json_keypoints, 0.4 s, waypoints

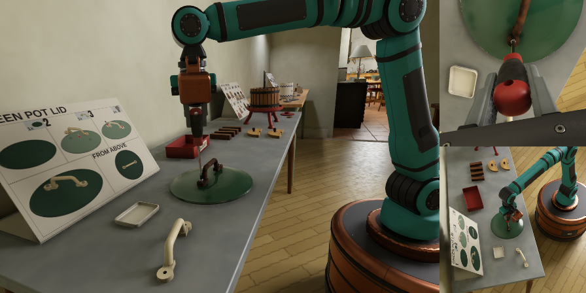R 809 -81 207, 0 0 -100, -99 17 0, 31. Camera 924 527 319, -27 -92 -28, -96 29 -5
{"arm": {"points": [808.5, -80.6, 326.6, 834.0, -85.1, 206.6, 783.4, -76.4, 206.5]}}

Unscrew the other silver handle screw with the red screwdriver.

{"arm": {"points": [810.7, -79.6, 323.7, 826.3, -65.5, 203.8, 795.7, -93.7, 203.7]}}
